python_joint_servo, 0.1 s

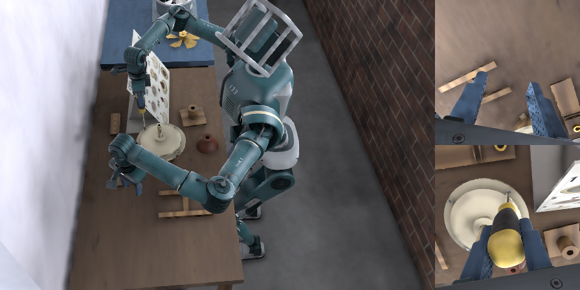R joints 109 17 -96 85 -72 91 -122, 473 -32 268, 0 2 -100, 14 -99 -1, 29. L joints 111 66 -96 91 -80 103 81, 455 391 281, 0 -1 -100, 81 -58 1, 46. Torso joints 349. Base. Camera 221 1126 1371, -3 -64 -76, -100 1 3
right.servo_j([1.899, 0.304, -1.667, 1.476, -1.256, 1.589, -2.123])
right.gripper.move(0.029)
left.servo_j([1.945, 1.149, -1.670, 1.597, -1.403, 1.804, 1.413])
left.gripper.move(0.046)
torso.move(0.349)
base.move(0.000, 0.000, 0.000)

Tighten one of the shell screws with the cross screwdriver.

right.servo_j([1.867, 0.309, -1.621, 1.482, -1.292, 1.626, -2.556])
right.gripper.move(0.000)
